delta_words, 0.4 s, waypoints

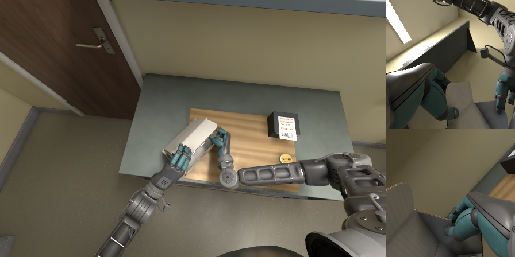R 72 679 265, -71 18 68, 70 1 72, 0, tips 15 40 124, 23 52 126, 6 52 125, -10 43 56. L -35 575 138, 31 31 90, -56 82 -9, 33, tips 12 -22 125, 21 -70 126, 4 -71 125, -13 -71 122. Base. Camera 815, 0 93 37, 100 0 0

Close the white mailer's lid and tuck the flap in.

R near 1 tipaway 0t505534483i496480490m499484490r500500500 L left 15 up 16 near 27 tipnear 7 ccw 4 tipright 15 close 3t501498499i500502500m500500501r500499500 B500500500
